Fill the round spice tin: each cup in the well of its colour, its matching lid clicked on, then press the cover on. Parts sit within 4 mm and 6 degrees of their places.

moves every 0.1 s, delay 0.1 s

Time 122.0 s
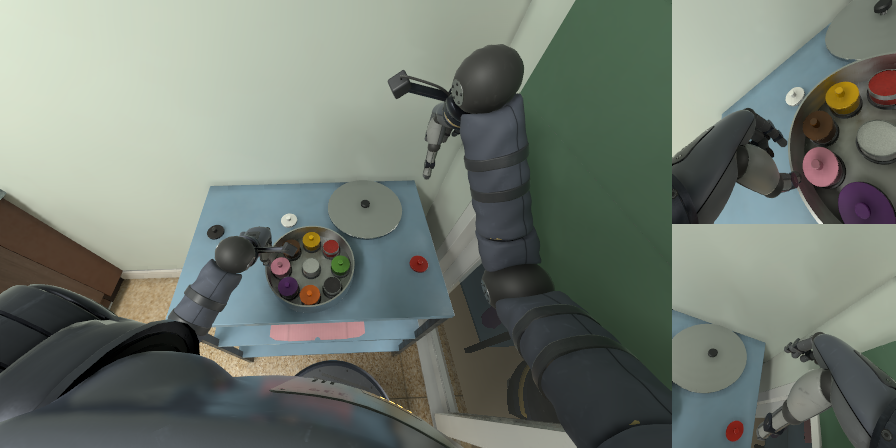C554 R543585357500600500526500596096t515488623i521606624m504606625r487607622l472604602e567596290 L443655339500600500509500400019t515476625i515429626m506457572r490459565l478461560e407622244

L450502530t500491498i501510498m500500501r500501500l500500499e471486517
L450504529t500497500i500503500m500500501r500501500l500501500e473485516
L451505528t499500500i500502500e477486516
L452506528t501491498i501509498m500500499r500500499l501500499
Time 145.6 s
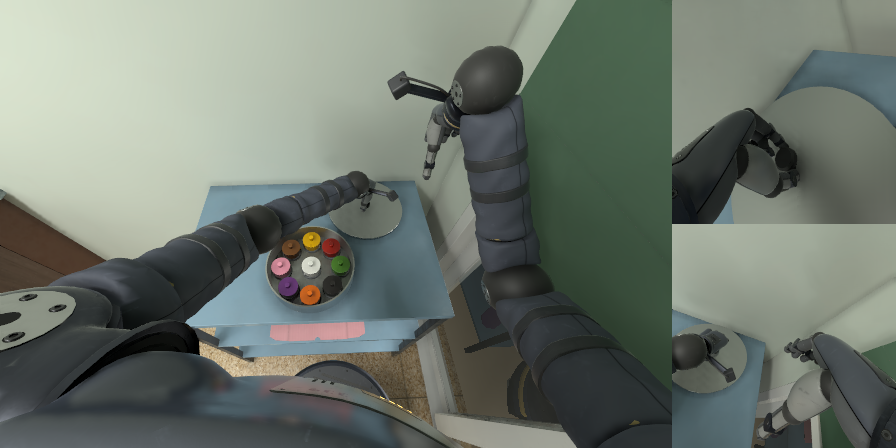C555 R543585356500600500526500596096t515488623i521606624m504606625r487607622l472604602e568596289 L521672394500600500466500406015t515476624i515435626m506456574r490460566l479461559e457598318

Lt503473492i505525490
Lm500500497r500500497l501500497
Li503525490m500500497r500500497
Lt500474491m500500497l501499498
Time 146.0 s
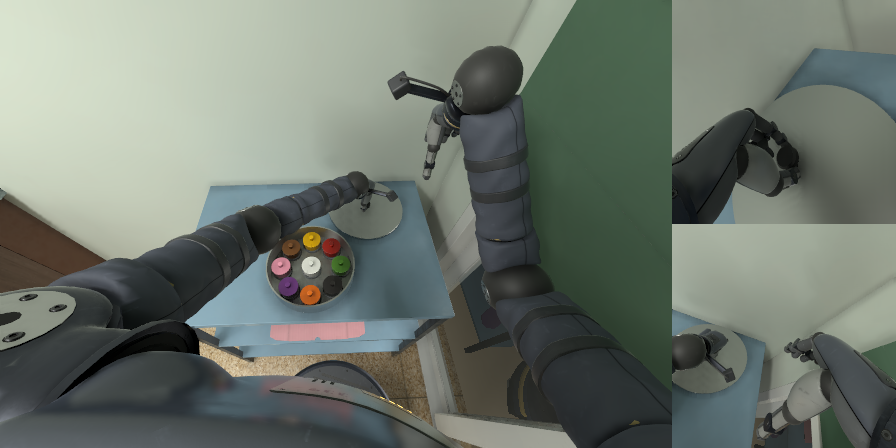C555 R543585356500600500526500596096t515488623i521606624m504606625r487607622l472604602e568596289 L521672394500600500466500406013t517475624i520437625m506456570r490460562l479461556e457598318

L501496500m500500497r500500497l500500498
L499483499
L497469497t503474491m500500497r500500497l500500498
L491459488e464497507
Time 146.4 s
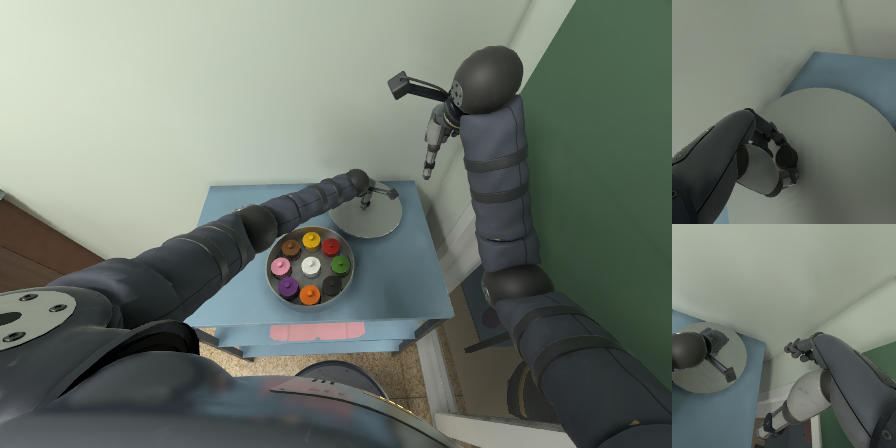C555 R543585356500600500526500596096t515488623i521606624m504606625r487607622l472604602e567596289 L520666393500600500466500406013t514474624i518437625m506456567r491460559l479461554e452598318

L484459478m500500497r499499498l500499498
L477466469
L472476463
L470484460t505474492m500499499r500499499l500499499
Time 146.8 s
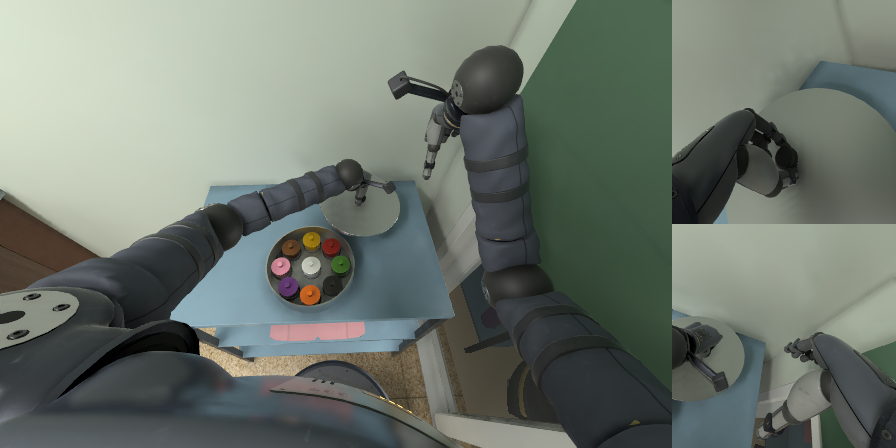C555 R543585356500600500526500596096t515488623i521606624m504606625r487607622l472604602e568596289 L511652382500600501466501406013t515474624i518437625m507456564r490459557l479460552e433599317

L470489459
L470492458e458502485
L469495458m500499499r500499499l500499500e459499484
L469496458e460498482
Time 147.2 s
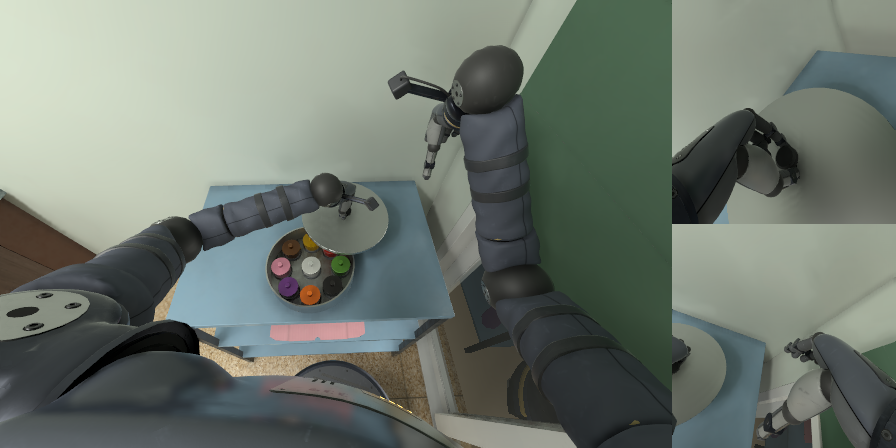C555 R543585356500600500526500596096t515488623i521606624m504606625r487607622l472604602e568596289 L499648364500600500466501406013t516474624i518437625m506455563r490458557l478459551e415601310

L469496458e462497480
L469497458e463495479
L469498458e464493478
L470502458e465491477
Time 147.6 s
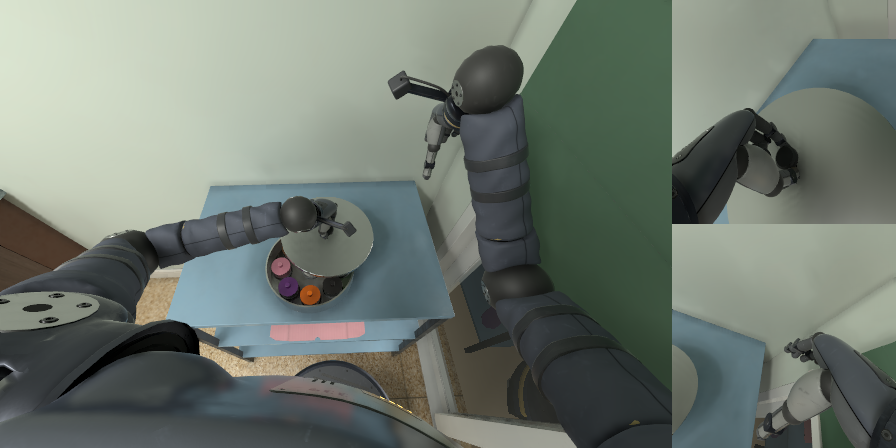C555 R543585356500600500526500596096t515488623i521606624m504606625r487607622l472604602e568596289 L486647346500600500466500406014t516474624i518437625m506455562r490458556l478458551e399599301

L472505462e469491478
L480511472e478494482
L488513483e488497488
L495508492
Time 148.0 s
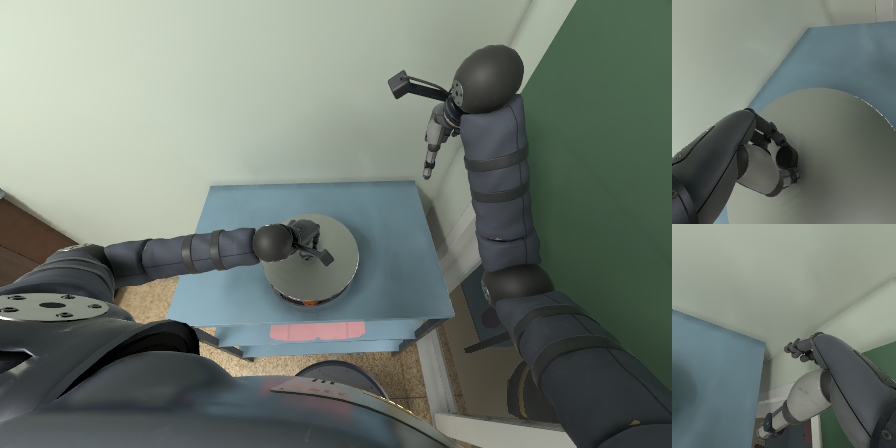C554 R543585357500600500526500596096t515488623i521606624m504606625r487607622l472604602e568596289 L477651334500600500466500406014t516474624i518437625m506455562r490458556l478458551e389596293

L499502498
hold
hold
L499504500498500496500
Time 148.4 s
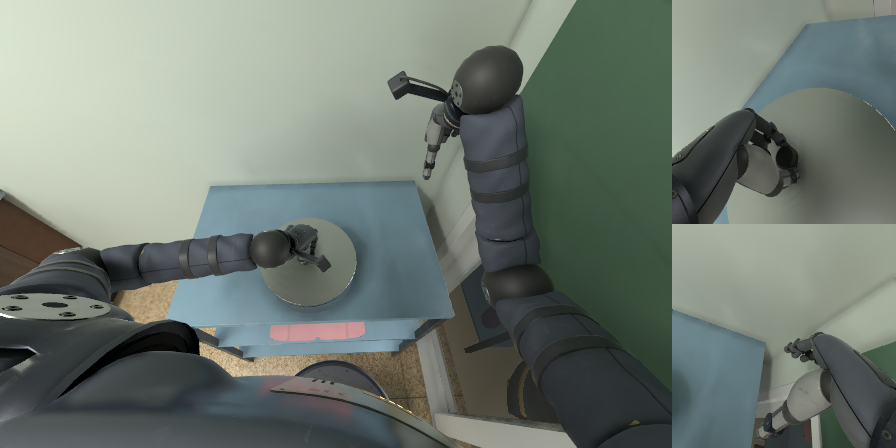C555 R543585356500600500526500596096t515488623i521606624m504606625r487607622l472604602e568596289 L476652333500600500466500406014t516474624i518437625m506455562r490458556l478458551e388596293

L499508500497500493500t505474491i502524491r500499499
L499509500
L500507500
L500507500
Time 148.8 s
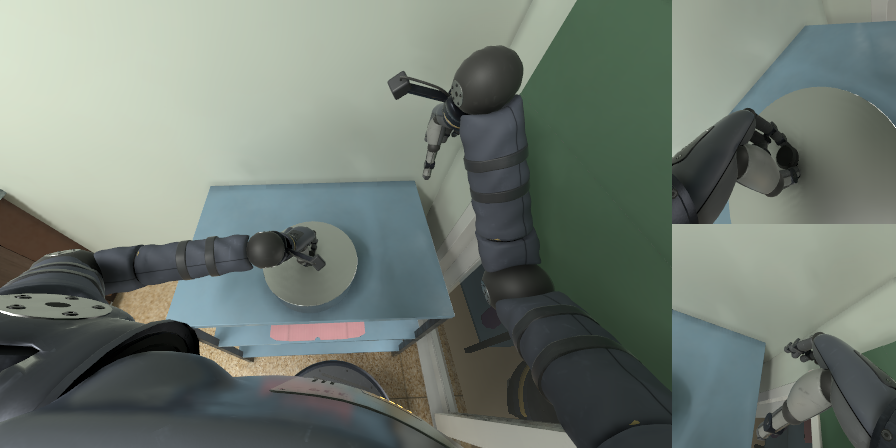C555 R543585356500600500526500596096t515488623i521606624m504606625r487607622l472604602e568596289 L477656333506600497466500406014t518474624i519436626m506455562r490457556l478458551e387596291

L500507500
L501506499
L500505499t502480494i500521492
L500503500t501493498i500507498
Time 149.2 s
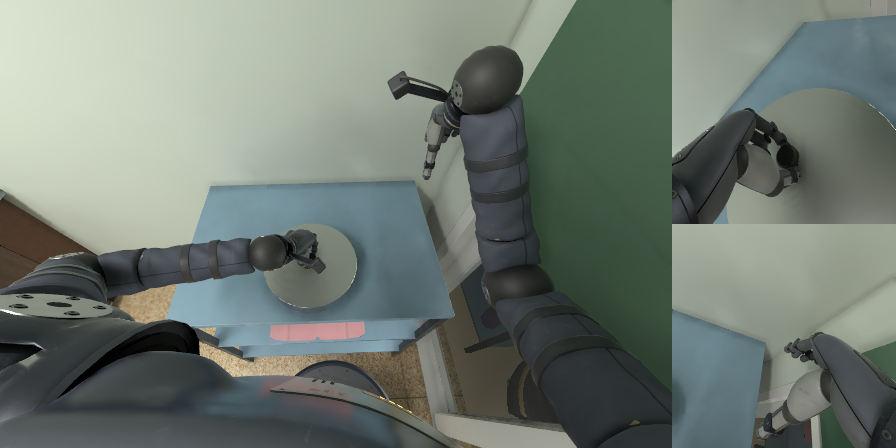C555 R543585356500600500526500596096t515488623i521606624m504606625r487607622l472604602e568596289 L477658333506600497466500406013t517474624i518436626m506455562r490457556l478458551e387597290

L500503500t501501500i501499500
Lt501501500i501497500
Lt500502500i501496501
Lt500503500i501495501
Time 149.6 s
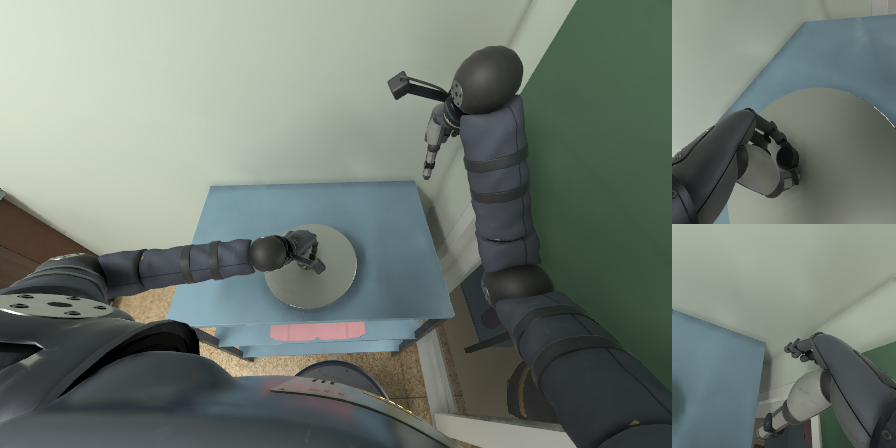C554 R543585356500600500526500596096t515488623i521606624m504606625r487607622l472604602e568596289 L476659333506600497466500406017t517477624i519435625m506455562r490457556l478458551e387597290

Lt499507500i499489500m500501505r500502504l501502502
Lt498506500i498487500m500501506l500501503
L500502500t498503500i497487500m500500506r500502507l501502506
L500504501i497491500m500500506r500500504
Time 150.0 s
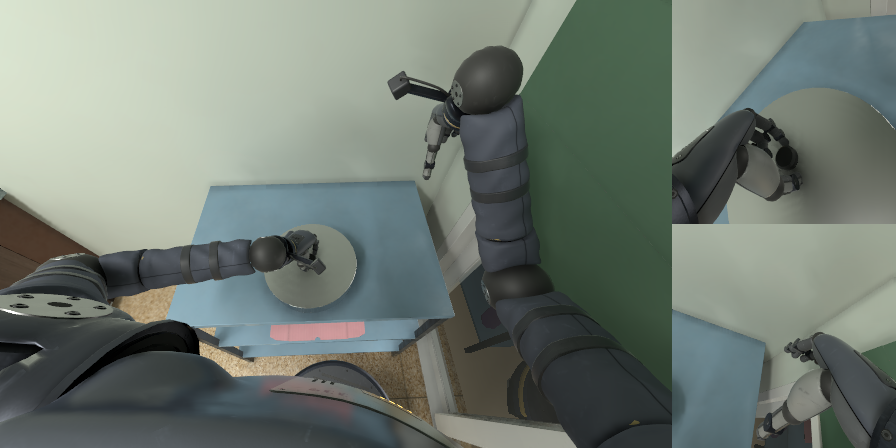C554 R543585356500600500526500596096t515488623i521606624m504606625r487607622l472604602e568596289 L477659333507600497466500406027t516483624i517425625m506456568r490459560l478460554e387597290

L499507501500500500500t499499500i496493499m500501505r500500503l500501502
L499511501i496493499m500501504r500500502l500500502
L499516500t500498500i498497500m500501503r500501503l500500503
L498516500t501489499i502511500m499500500r500501502l501500502
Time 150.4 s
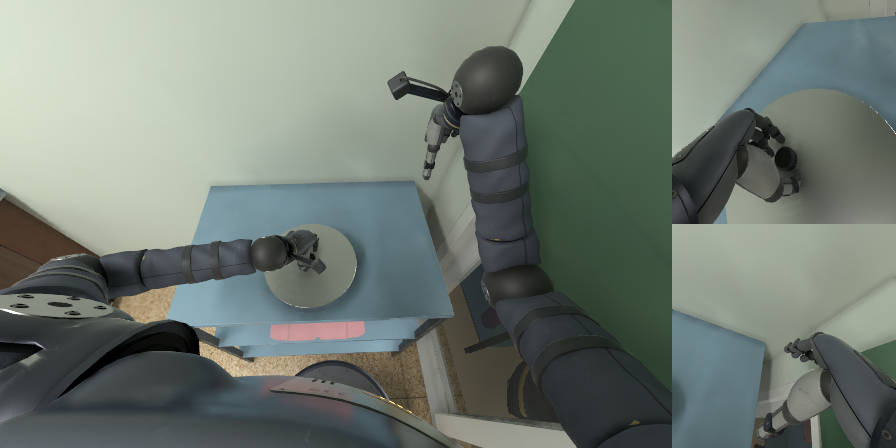C554 R543585357500600500526500596096t515488623i521606624m504606625r487607622l472604602e568596290 L477660334507600498466500406031t514484624i513419624m506456573r490459564l478461558e388598291

L497516500t502479497i503520498m500500497r500500498l501500498
Lt503471494i505529495
Lm500500497
L498514503t503474495i502514496m500500498r500500498l500500498
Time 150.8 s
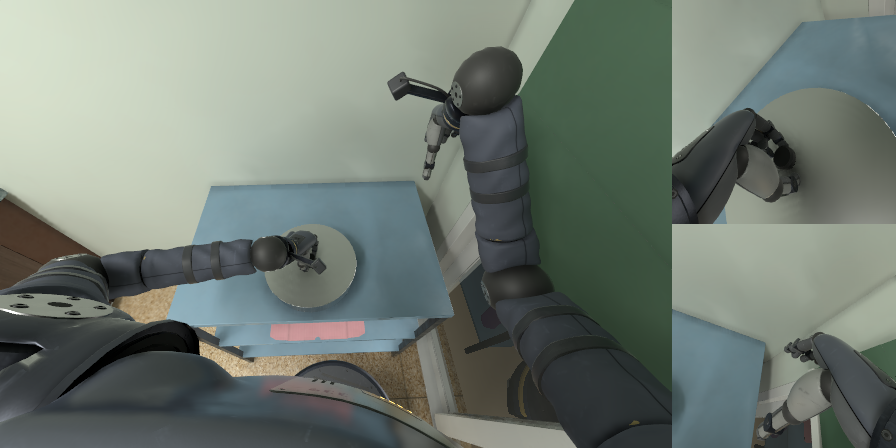C554 R543585357500600500526500596096t515488623i521606624m504606625r487607622l472604602e568596291 L477660334507600496466499406021t514481624i517434624m506457570r490459562l479461556e388598292

L498508503t502481497i500508498m500500499r500500499l500500499
L498500502t501493500i499497501m500500502r500500502l500500502
L498497501t500509501i498487502r500501503l500500502
L499494502t500512501i499485502
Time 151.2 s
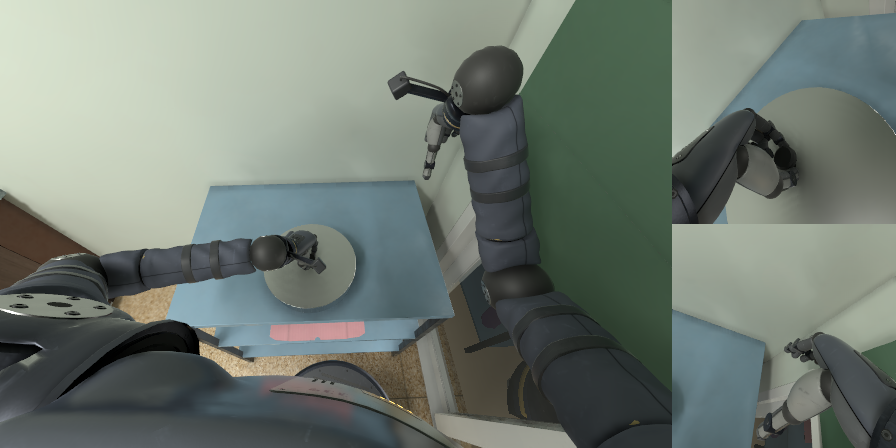C555 R543585356500600500526500596096t515488623i521606624m504606625r487607622l472604602e567596289 L476659333506600496466499406018t516477624i516432625m506457571r491460563l479461557e387597290

L499488500t500511501i499486501m500500502r500500502l500500502
L500482499t500503500i500498500m500500503
L500474498t500507500i500494500e495489506
L499467497t500509500i500491500r499500501e493486508
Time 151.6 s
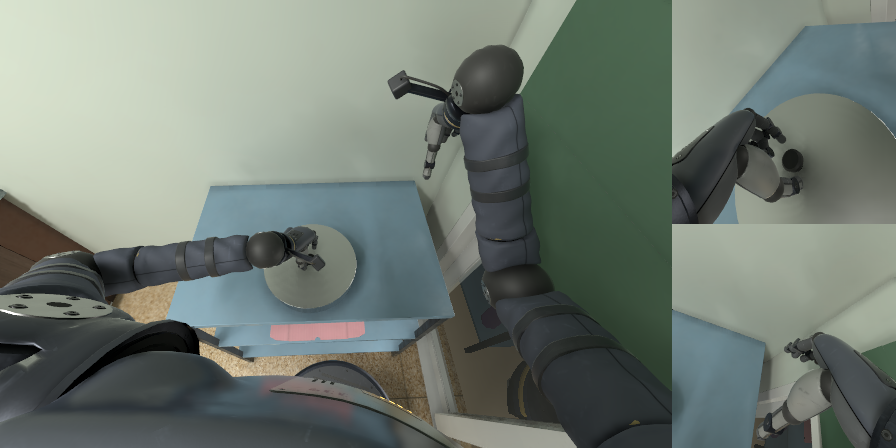C554 R543585357500600500526500596096t515488623i521606624m504606625r487607622l472604602e568596289 L476652333507600498466500406033t515486625i515420626m506457574r491460565l479461559e386595292

L496466492e492485505
L495469487r500500501
L493474484
L493479482
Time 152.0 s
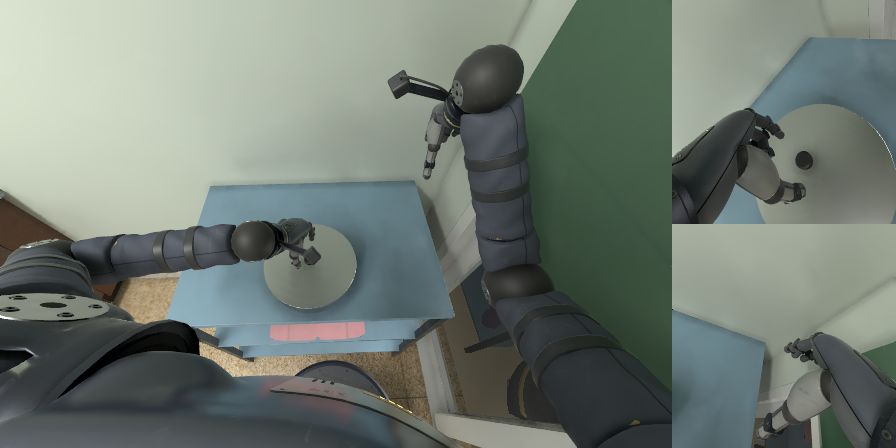C555 R543585356500600500526500596096t515488623i521606624m504606625r487607622l472604602e568596289 L474638328507600498466500406047t515495625i515411626m506457574r490460566l479461559e382589292

L493485484
L495491487
L497496491
L498499494
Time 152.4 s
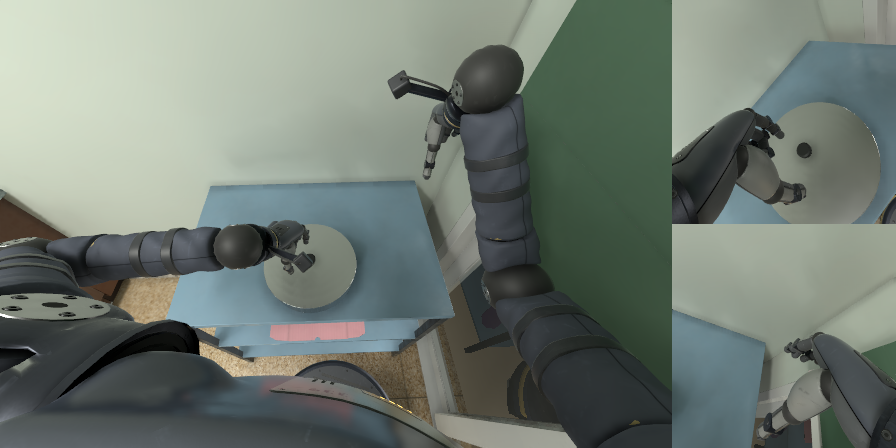C555 R543585356500600500526500596096t515488623i521606624m504606625r487607622l472604602e568596289 L472634323507600498466500406047t515496625i515411626m506457574r490460566l479461559e379586291

L498500497
hold
hold
hold
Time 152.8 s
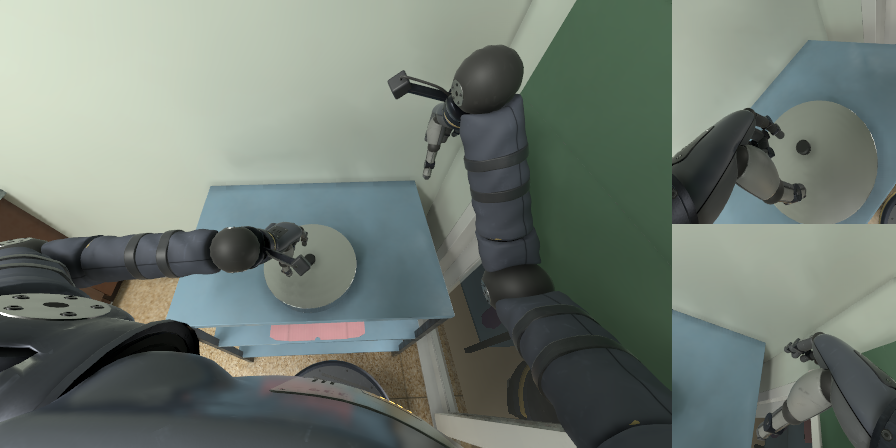C555 R543585356500600500526500596096t515488623i521606624m504606625r487607622l472604602e568596289 L472634322506600497466500406047t515496625i515411626m506457574r490460566l479461559e379585290

hold
hold
hold
hold
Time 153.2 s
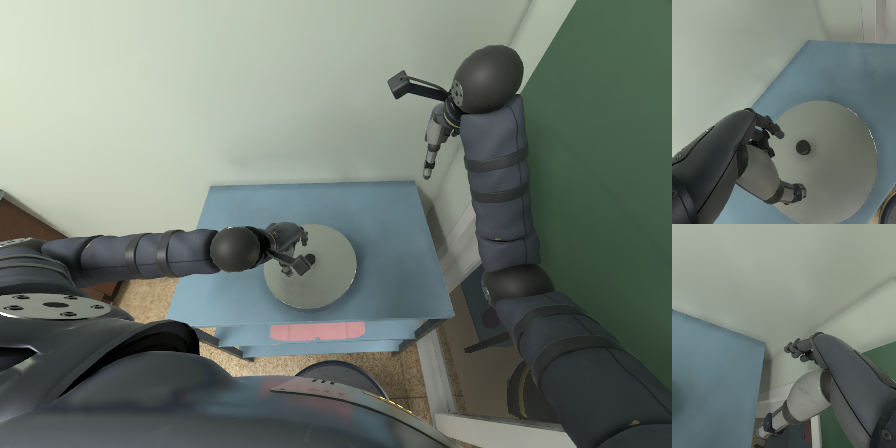C555 R543585356500600500526500596096t515488623i521606624m504606625r487607622l472604602e568596289 L472634322506600497466500406047t515496625i515411626m506457574r490460566l479461559e379585290

hold
hold
hold
hold
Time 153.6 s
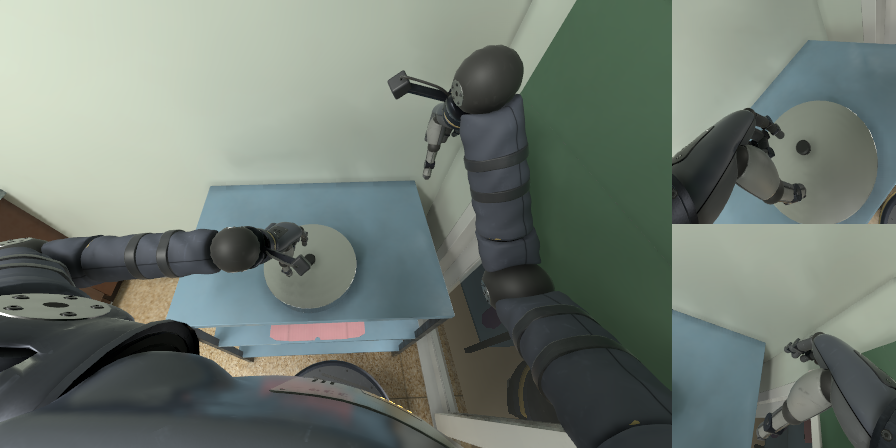C555 R543585356500600500526500596096t515488623i521606624m504606625r487607622l472604602e568596289 L472634322506600497466500406047t515496625i515411626m506457574r490460566l479461559e379585290

hold
hold
hold
hold
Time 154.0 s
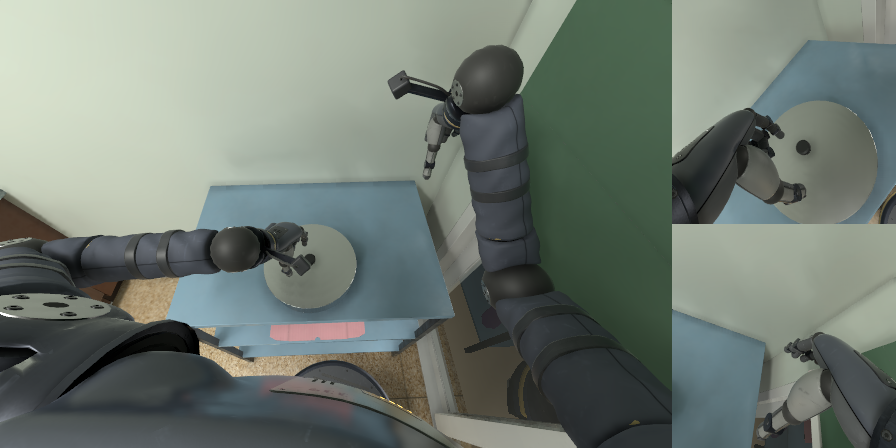C555 R543585356500600500526500596096t515488623i521606624m504606625r487607622l472604602e568596289 L472634322507600497466500406047t515496625i515411626m506457574r490460566l479461559e379585290

done
